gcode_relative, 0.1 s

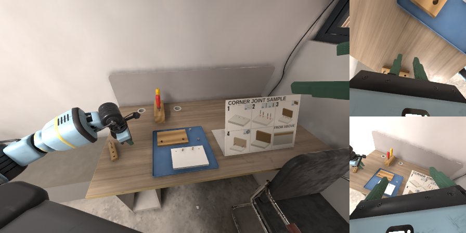R 461 -189 509, 78 48 -40, 63 -66 42, 110. L 500 330 97, 21 1 -98, -74 -65 -16, 30. Base. Camera 192 20 579, 73 18 -66, 23 -97 0

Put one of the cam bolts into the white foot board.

T2 G91 G1 X-5.5 Y26.6 Z0.1 A-0.6 B2.7 C2.1 S30.0
